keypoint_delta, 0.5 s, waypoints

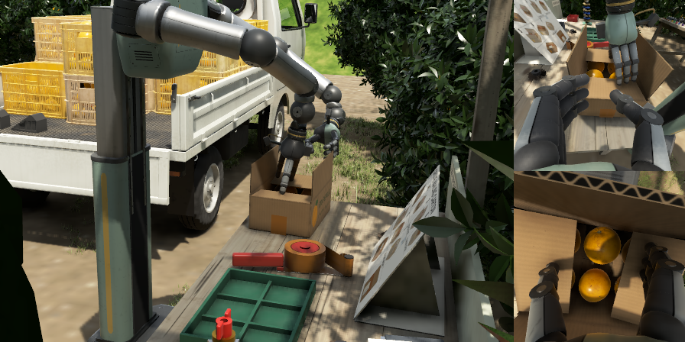R 101 561 1808, -20 98 3, 9 -1 100, 126, tips 0 -73 146, 23 73 147, 0 73 147, -23 73 147. L 224 497 1961, -32 34 -88, -94 0 34, 32, tips 0 25 144, 23 -23 146, 0 -24 147, -23 -24 146. Base. Camera 683, 1 28 96, 100 -3 0

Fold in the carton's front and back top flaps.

R500503498499500500499500500t500499499i500500500m500500500r500500500 L544500450498502500507502498t500500500i500500500m500500500r500500500 B500500500
